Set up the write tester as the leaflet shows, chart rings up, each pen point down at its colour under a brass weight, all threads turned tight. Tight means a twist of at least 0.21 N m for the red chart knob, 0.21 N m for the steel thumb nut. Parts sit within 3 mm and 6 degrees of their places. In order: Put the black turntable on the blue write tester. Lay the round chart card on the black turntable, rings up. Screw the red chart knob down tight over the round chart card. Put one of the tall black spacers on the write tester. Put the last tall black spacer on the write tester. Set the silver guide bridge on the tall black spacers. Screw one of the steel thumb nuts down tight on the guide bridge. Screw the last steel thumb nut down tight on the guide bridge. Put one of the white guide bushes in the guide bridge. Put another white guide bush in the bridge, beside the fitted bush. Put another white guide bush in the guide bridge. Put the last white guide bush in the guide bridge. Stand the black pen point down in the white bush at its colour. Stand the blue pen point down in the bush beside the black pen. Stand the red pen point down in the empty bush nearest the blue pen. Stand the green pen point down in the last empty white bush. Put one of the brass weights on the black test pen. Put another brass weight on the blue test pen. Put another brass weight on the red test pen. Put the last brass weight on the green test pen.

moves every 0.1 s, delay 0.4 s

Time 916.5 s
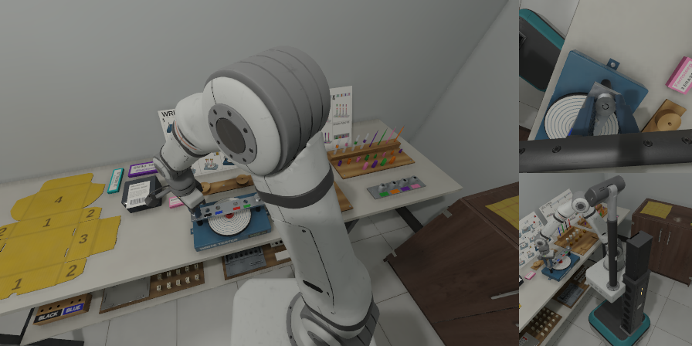C547 R443648341501600499429501571025e498528296

R500499500500502500513
hold
hold
hold
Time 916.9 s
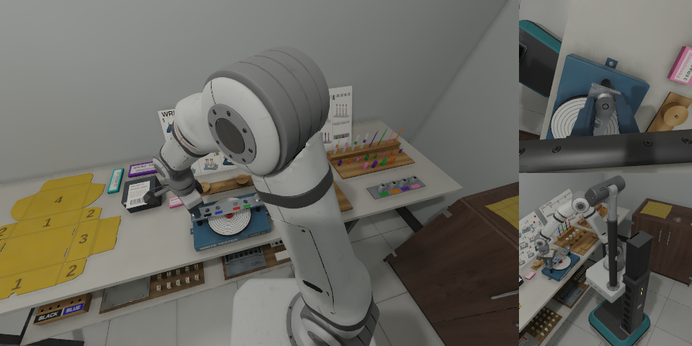C547 R443648341501600499435501576025e498529297

R501500500500500500500
hold
hold
hold
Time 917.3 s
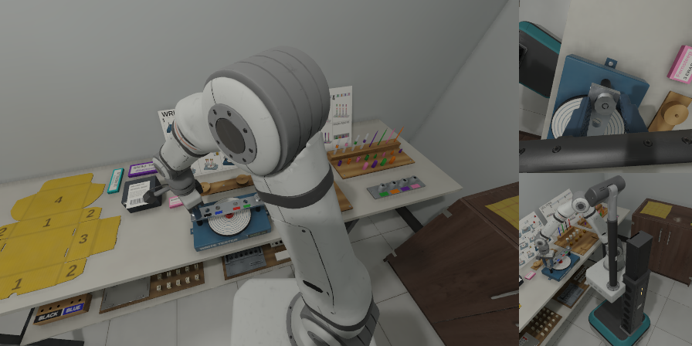C547 R443648341501600499436501577038e498528296

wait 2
R502489501
R507481505500501500497
R522482517500503500500
R539491529500506500500
R549499537500507500500
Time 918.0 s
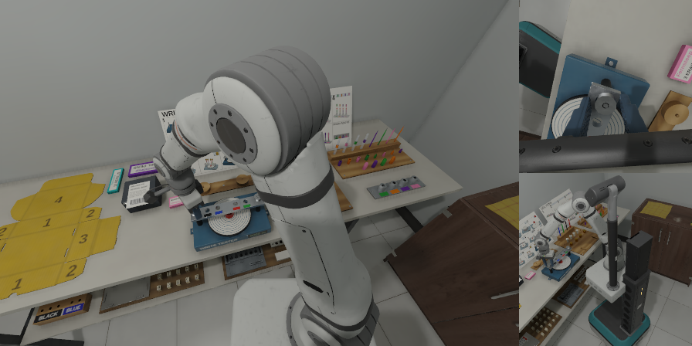C547 R443648341501600499436501577038e499528296

R552505539500508500500
R553508539500508499500
R553510539500508499500
R553512539500508499500
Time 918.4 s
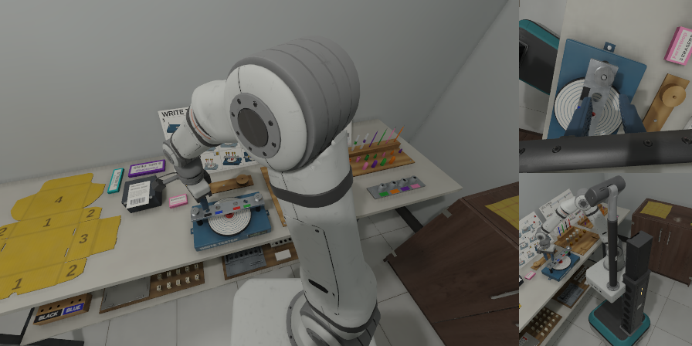C547 R454642350500600499440501580035e507526297

R552514540501508500500
R552516540501508500500
R552517539500508499500
R552517539500508499500
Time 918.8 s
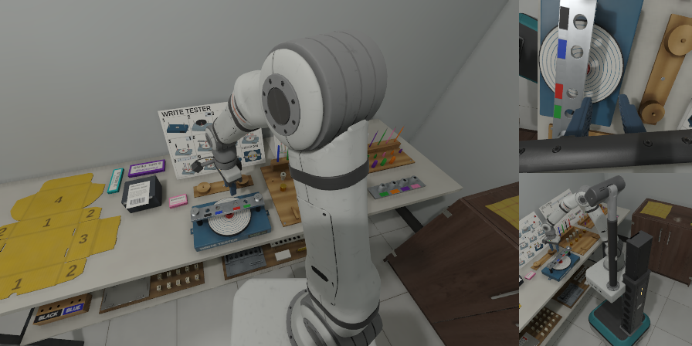C547 R476645366500600498450501587035e513527305

R551517540501508499500
R550517539501508499500
R547516536500507500500
R537512528500506500500
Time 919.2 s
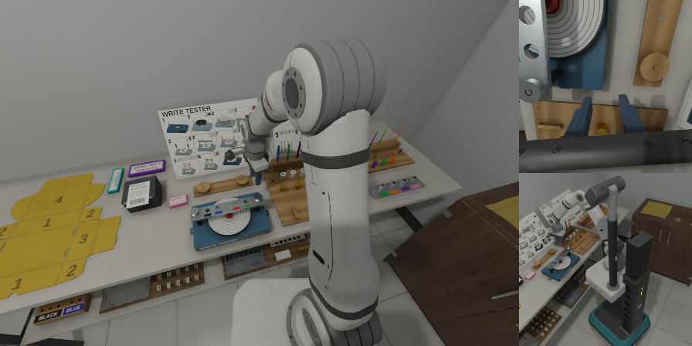C547 R498652382500600498460502592035e520532317

R526508519501504499500
R513504509501502499500
hold
hold
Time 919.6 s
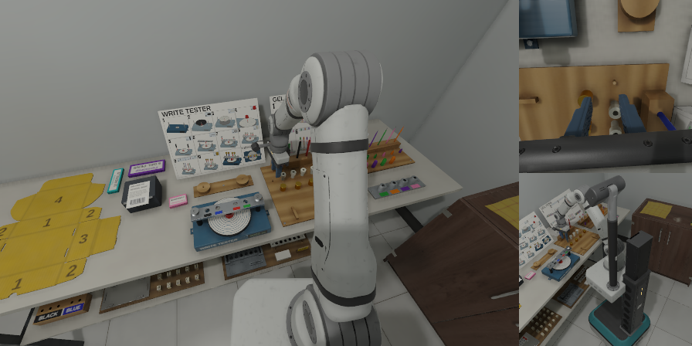C547 R518658397499600498471502596035e527539329

hold
R499508500
R499517500501500500500
R499521500
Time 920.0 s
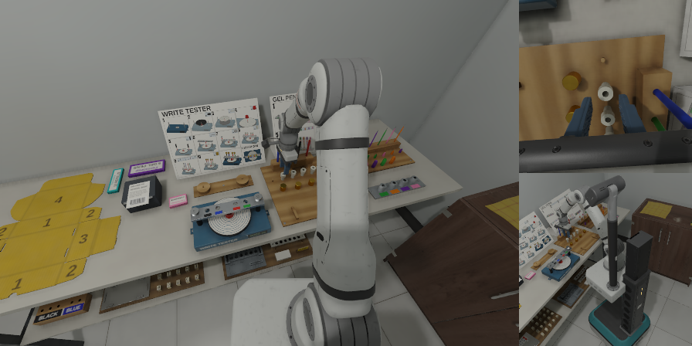C547 R523660401500600498473501596035e529540331

R500519499
R500511499
R500504500
hold
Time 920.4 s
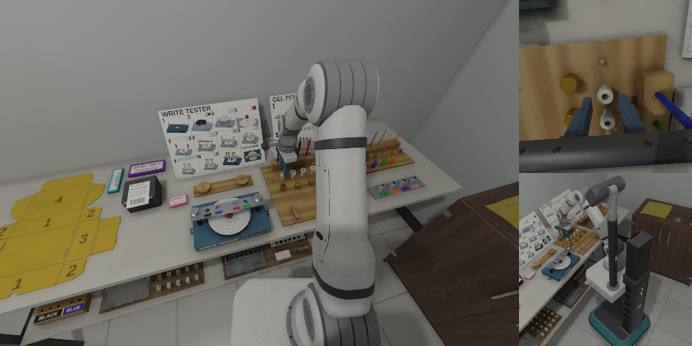C547 R522665401500600499473501596035e528542333

R500500500500500500483
hold
hold
hold
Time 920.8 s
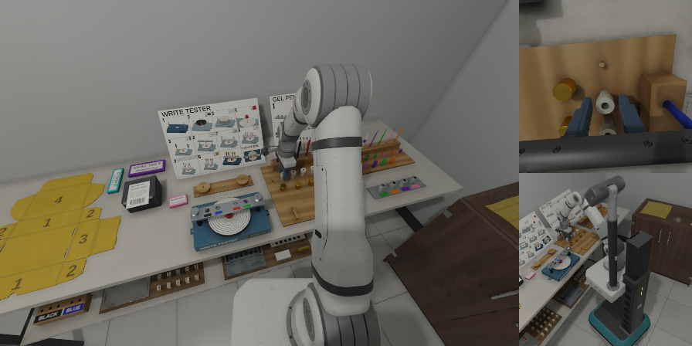C547 R522669401500600500473500596035e528544335

hold
hold
R500499500500500500494
hold
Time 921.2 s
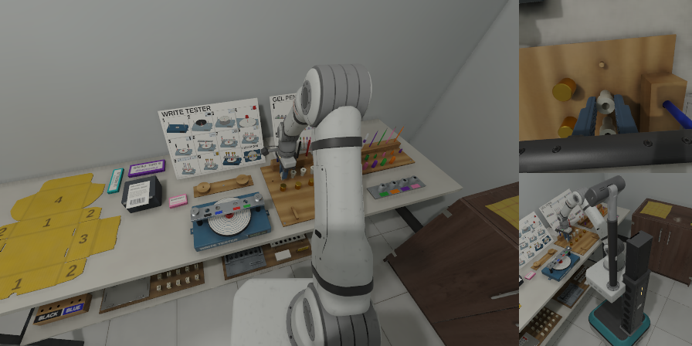C547 R522669401500600499473500596022e528544335

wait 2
R500491499
R498480497
R491469491
R481465484
R469469474
R459477466
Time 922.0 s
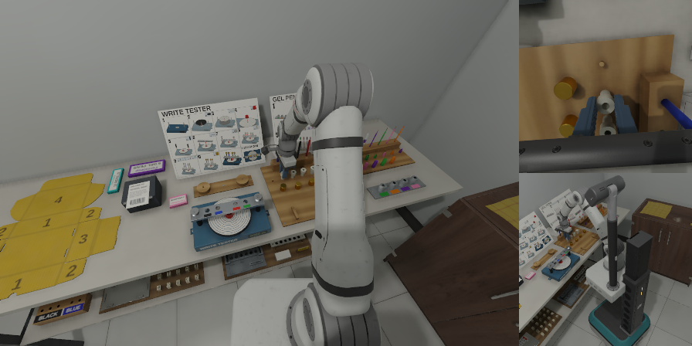C547 R522665400500600499473500596022e528542332

R454481462
R454483460
R454483460
R454483460
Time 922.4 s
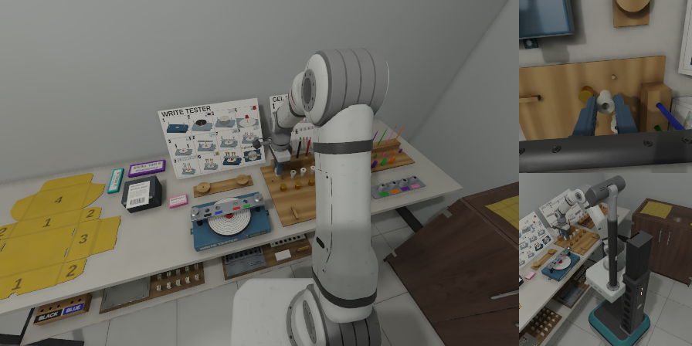C547 R510652391500600500473500596022e524533320

R453484461
R453484460
R453485460
R453487460
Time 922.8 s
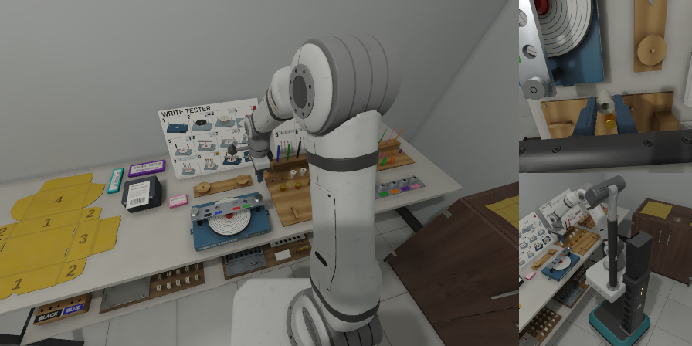C547 R491645374501600500473500596022e518527307

R454489461
R456491464
R465494473
R477496481
